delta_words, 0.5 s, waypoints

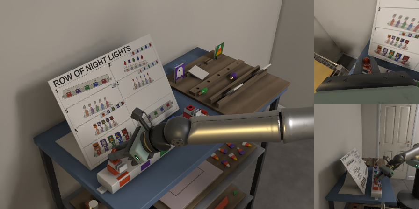R -124 737 740, -80 56 23, 27 0 96, 21. Base. Camera 1703, 0 61 80, 100 0 0

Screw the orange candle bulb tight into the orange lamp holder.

R right 1 down 4 near 1 cw 17 open 15 B500500500
